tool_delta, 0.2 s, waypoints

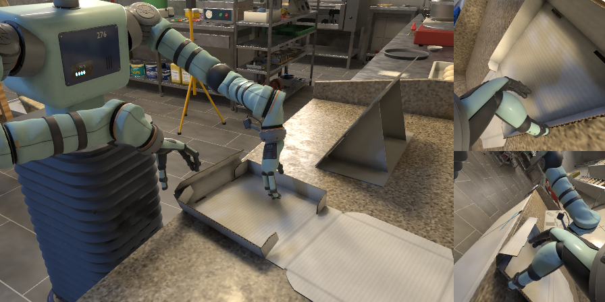R -114 422 708, 20 98 -5, 67 -9 74, 78, tips 13 -6 104, 18 85 105, 3 84 105. L 123 480 765, 37 90 22, 29 -34 90, 68, tips 13 1 104, 18 -79 105, 3 -79 105. Base. Camera 516, -1 45 89, 100 1 0

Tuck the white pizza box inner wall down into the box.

R501499503497492483499t500500501m500500500 L502498510503501499484t511483499i500499500m500499500 B500500500
